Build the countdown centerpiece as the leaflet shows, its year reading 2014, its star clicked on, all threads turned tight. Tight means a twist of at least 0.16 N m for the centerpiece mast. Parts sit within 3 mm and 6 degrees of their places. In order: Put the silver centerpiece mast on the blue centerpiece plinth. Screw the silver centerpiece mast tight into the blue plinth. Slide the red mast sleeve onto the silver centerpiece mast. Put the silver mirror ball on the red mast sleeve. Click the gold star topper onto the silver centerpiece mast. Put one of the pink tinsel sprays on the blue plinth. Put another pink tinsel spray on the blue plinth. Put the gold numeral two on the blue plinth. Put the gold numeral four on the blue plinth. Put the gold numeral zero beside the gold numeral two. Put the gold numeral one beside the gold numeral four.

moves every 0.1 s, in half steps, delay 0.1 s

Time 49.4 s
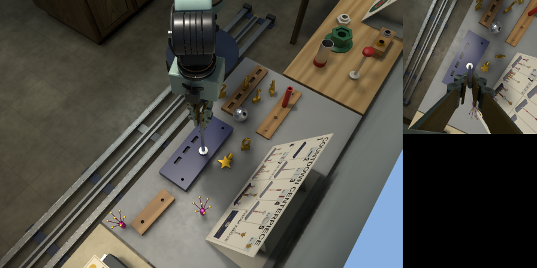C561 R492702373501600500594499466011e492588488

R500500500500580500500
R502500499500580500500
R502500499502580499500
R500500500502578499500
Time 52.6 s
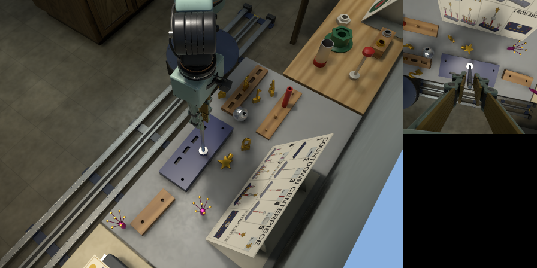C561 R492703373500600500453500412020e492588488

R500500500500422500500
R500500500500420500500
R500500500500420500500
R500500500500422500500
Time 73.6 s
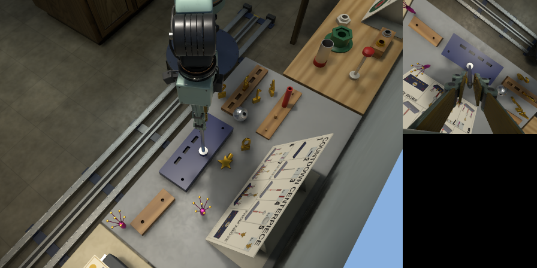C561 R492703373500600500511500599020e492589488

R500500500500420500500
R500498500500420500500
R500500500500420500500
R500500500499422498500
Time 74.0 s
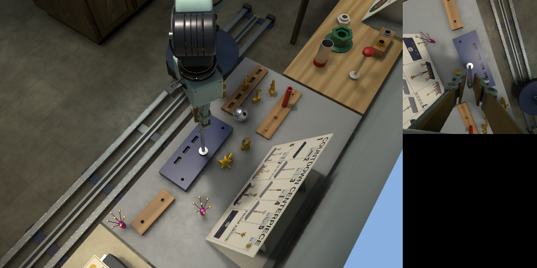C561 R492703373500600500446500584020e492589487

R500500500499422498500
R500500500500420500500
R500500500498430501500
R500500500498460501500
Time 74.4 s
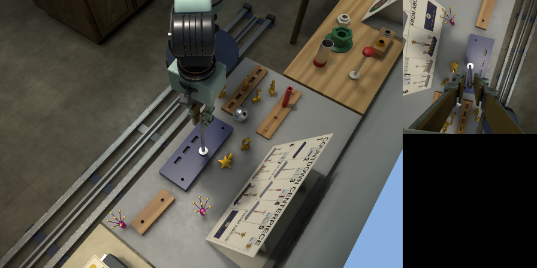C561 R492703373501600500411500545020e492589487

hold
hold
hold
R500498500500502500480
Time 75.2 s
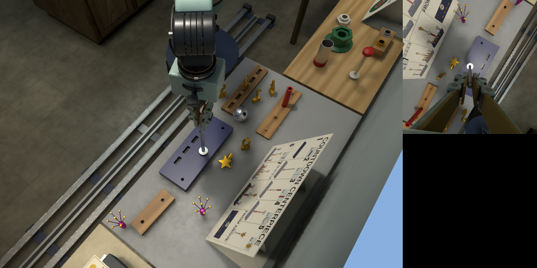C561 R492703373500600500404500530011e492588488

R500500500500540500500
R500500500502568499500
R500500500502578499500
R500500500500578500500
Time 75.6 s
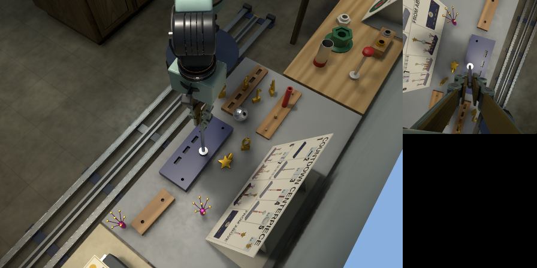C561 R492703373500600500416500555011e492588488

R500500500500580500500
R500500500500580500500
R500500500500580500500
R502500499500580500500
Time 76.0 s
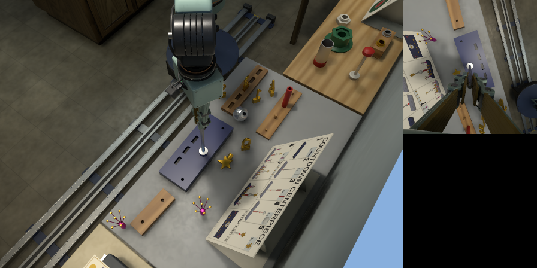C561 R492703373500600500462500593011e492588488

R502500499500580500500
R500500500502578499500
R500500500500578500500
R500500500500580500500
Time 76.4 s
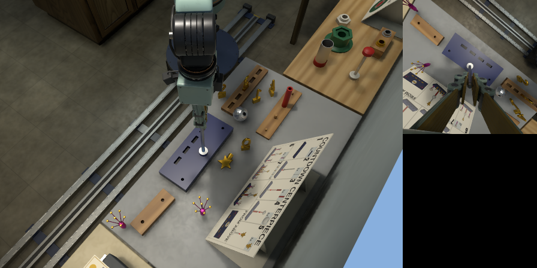C561 R492703373500600500521500598011e492588488

R500500500500580500500
R500500500502580499500
R500500500500580500500
R500500500500580500500
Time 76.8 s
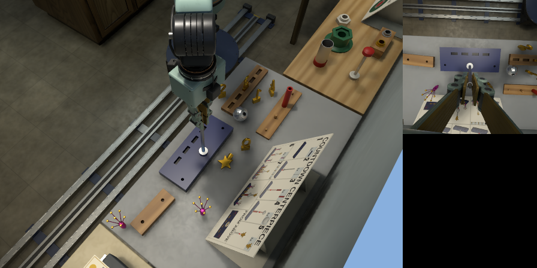C561 R492703373500600500573500568011e492589488

R500500500500580500500
R500500500500580500500
R500500500500578500500
R500500500500578500500
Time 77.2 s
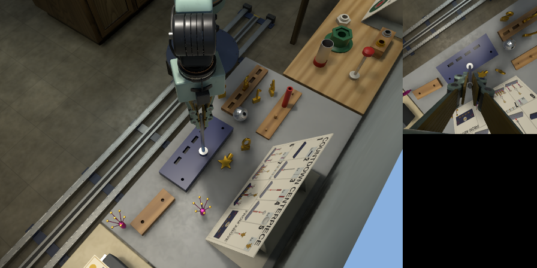C561 R492703373500600500599500514011e492588488

R500500500502580499500
R500500500500580500500
R500500500500580500500
R500500500500580500500
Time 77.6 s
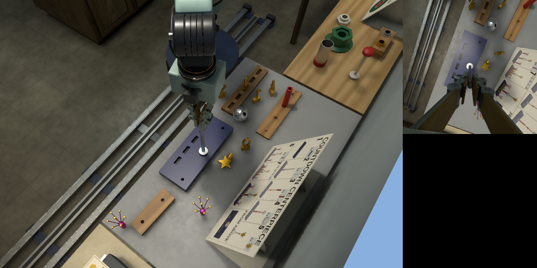C561 R492703373500600500590500456011e492588488

R500502500500580500500
R500502500500580500500
R500502500500578500500
R500502500500578500500
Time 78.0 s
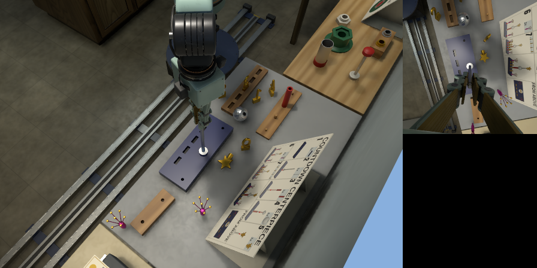C561 R492703373500600500548500412011e492588488

R500502500500580500500
R500500500500580500500
R500500500500580500500
R502500499500578500500
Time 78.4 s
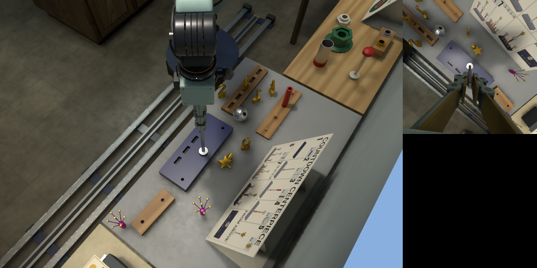C561 R492704373500600500483500401011e492588488

R502500499499554498500
R500500500499522498500
hold
hold
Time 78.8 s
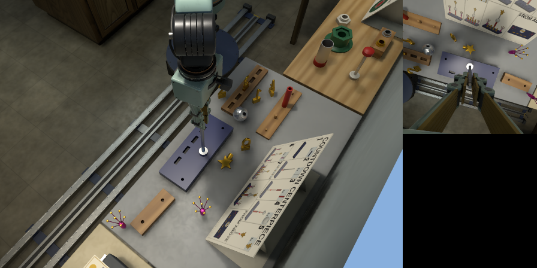C561 R492704373501600500453500412011e492588488

R500500500500500500540
R500500500500500500540
R500500500500500500540
R500500500500500500531
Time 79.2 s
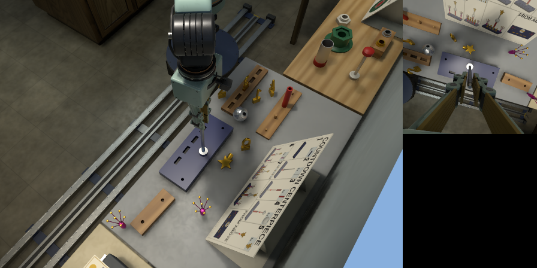C561 R492704373501600500453500412021e492588488

hold
hold
R502504499497500492500
R504514499487500475500
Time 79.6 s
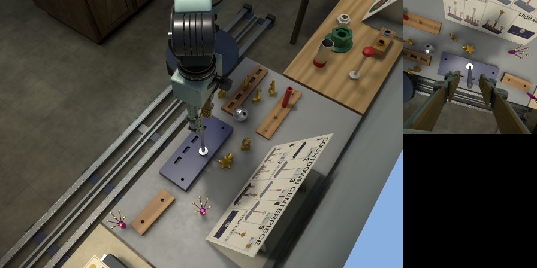C561 R492704373501600500453500412052e492588488

R500520500478500457500
R498518501474500450500
R498520501474500450500
R498524501474500452500
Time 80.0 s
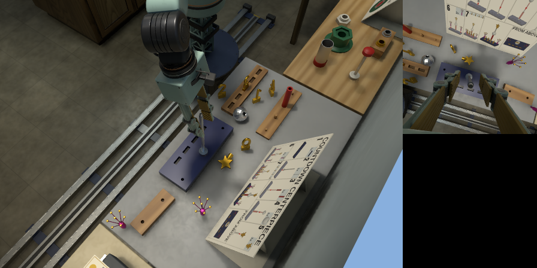C561 R492708373524596488454500411052e482582492

R494526500475500454500
R494532500477502453500
R494540502477502453500
R490558501474500452500
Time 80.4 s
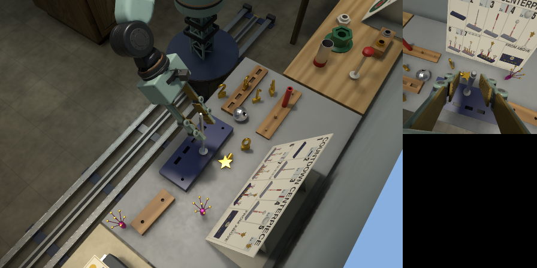C561 R492715373556578471453500412052e464584494

R489578504474500452500
R488596502480502461500
R490602501489502474500
R492598503
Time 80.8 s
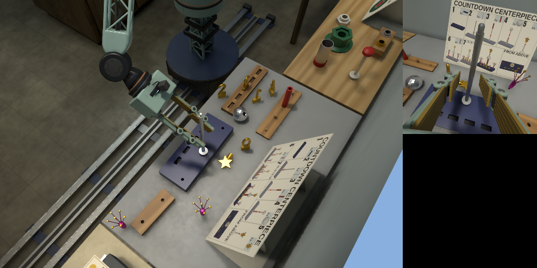C561 R491729374573556461453500412052e453599488

R494586502498502494500
R497564503
R497550503
R499534503
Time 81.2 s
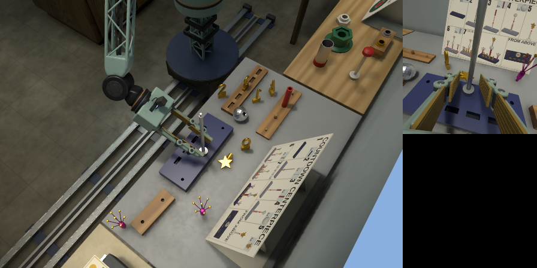C561 R490747374576551460453501412052e448615482

R498524501
R500514500
R500506500
hold
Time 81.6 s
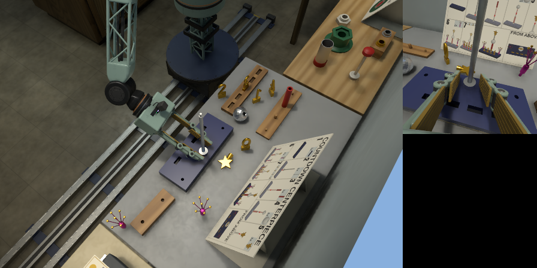C561 R489753375576551460453501412052e448619480

hold
hold
R500500500500500500460
R500500500500500500460
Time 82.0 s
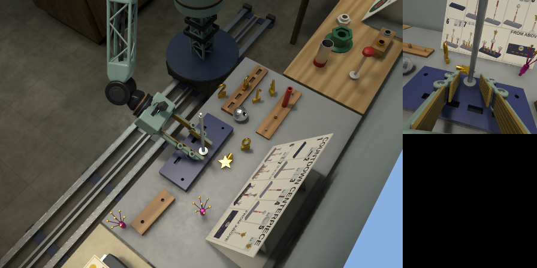C561 R489753375576551460452501412051e448619480

R500500500500500500460
R500500500500500500461
hold
hold
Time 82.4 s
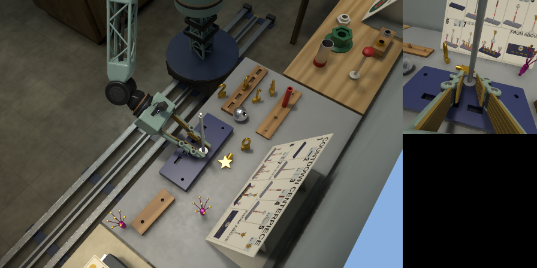C561 R489753374576551459452501412030e448619480

R501500502500502500500
R501498502499514503500
R501498502499526503500
R501498502503530501500
R503498501507526502500
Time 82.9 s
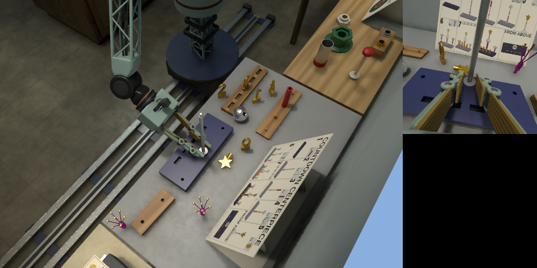C561 R489753375570550448441498419030e450614482

R504498501506524500500
R504498501504526499500
R503498501504528499500
R504498501506528498500
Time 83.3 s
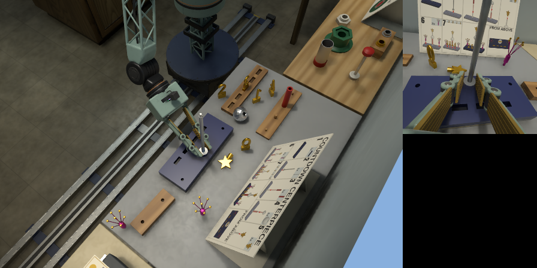C561 R490753375555550433424498435030e456606483

R504498501506526498500
R504498501506528498500
R504498501506530498500
R504498501504526499500
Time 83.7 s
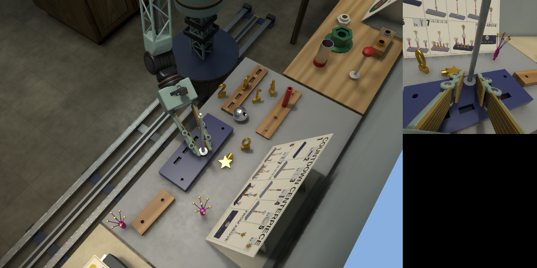C561 R490753376536551422410498457031e469600483

R504500501506512498500
hold
R502500499501498497500
hold
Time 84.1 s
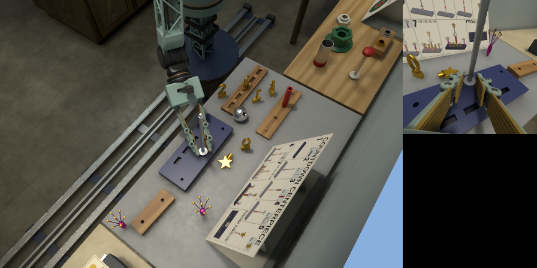C561 R490753376529553420406500466031e472598484

hold
R500500500
hold
hold
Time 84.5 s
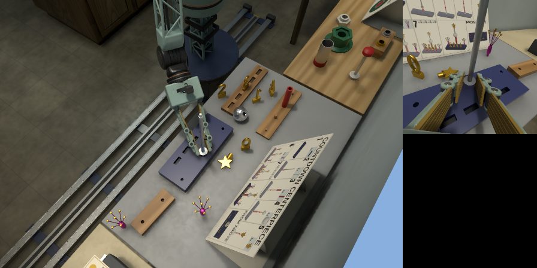C561 R490753376529552420406500466031e472598484

hold
R500500500500500500500
hold
hold
hold
R500500500500500500517
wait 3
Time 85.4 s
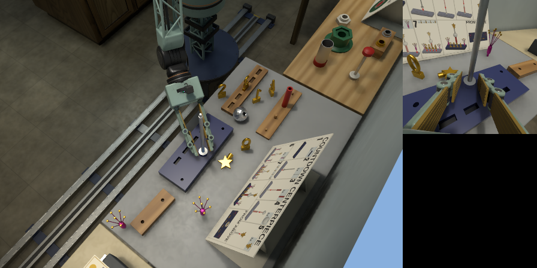C561 R490753376529552420406500466048e472598484

hold
hold
R501500497500486500504
R501498497500472500500
R497500499499466498500
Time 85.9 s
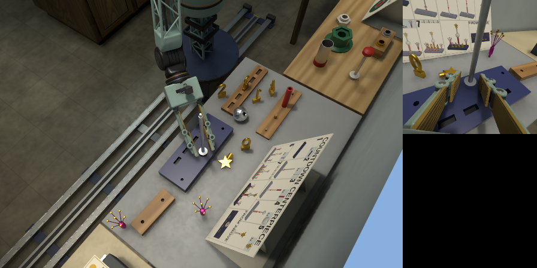C561 R490753376536552422409499458052e468599484

R498498501499464498500
R496500499499464498500
R496500499501464497500
R497502499501464497500
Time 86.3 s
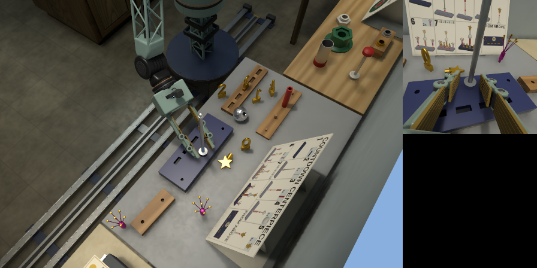C561 R490753375554552434422500437052e458604484

R497500497500466500500
R497500497500466500500
R497500499499466498500
R495500498499466498500
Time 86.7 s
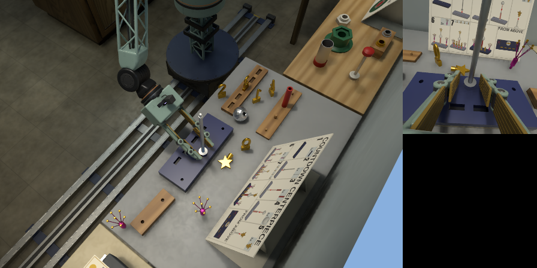C561 R490753375567552447438499422052e452609483

R497500499499468498500
R499502498499480498500
hold
hold
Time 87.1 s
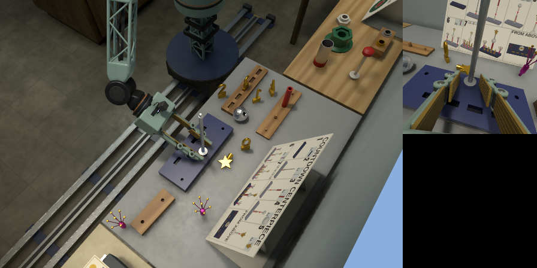C561 R489753375576552460454500411052e448618480

hold
R500500500500500500460
R500500500500500500460
R500500500500500500460
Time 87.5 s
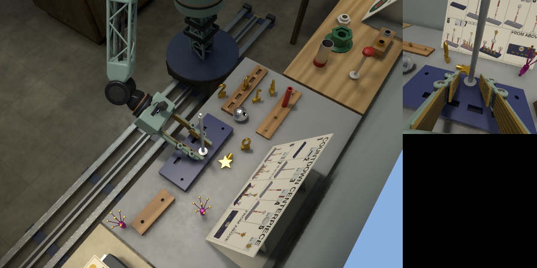C561 R489753375576552460453500412040e448619480

R500500500500500500460
hold
hold
R501498502500502500500
R501498502500514500500
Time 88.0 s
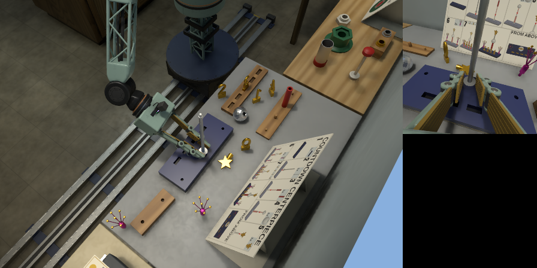C561 R489753374576552460453500412030e448619480

R503498501500528500500
R503498501502534499500
R503498501506528500500
R503498503507524502500
